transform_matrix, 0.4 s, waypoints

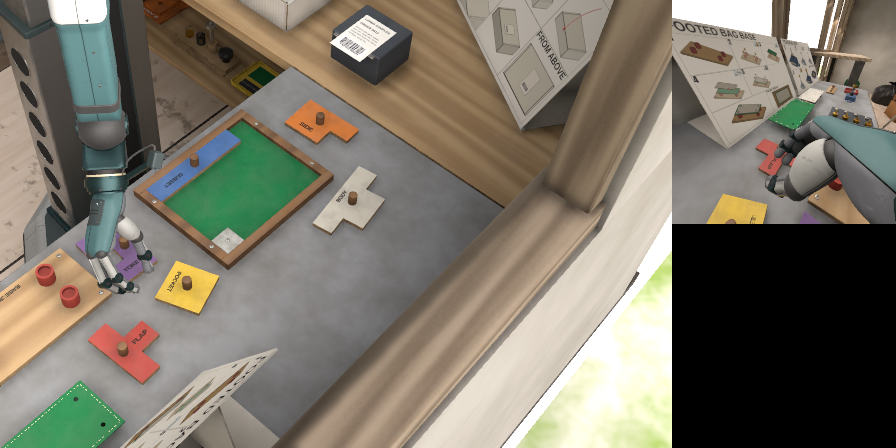R 527 -299 90, 55 17 -82, 28 -96 -1, 26, tips 16 26 124, 24 67 126, 7 67 125. Base. Camera 1254 -688 1311, -39 45 -80, 69 72 7
matrix: 0.788 0.278 0.549 0.527 0.223 -0.961 0.166 -0.299 0.574 -0.009 -0.819 0.090; gripper: 0.026; thumb: 0.016 0.026 0.124; index: 0.024 0.067 0.126; middle: 0.007 0.067 0.125
base: 0.000 0.000 0.000

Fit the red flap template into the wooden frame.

matrix: 0.782 0.196 0.592 0.573 0.143 -0.980 0.136 -0.370 0.607 -0.022 -0.794 0.067
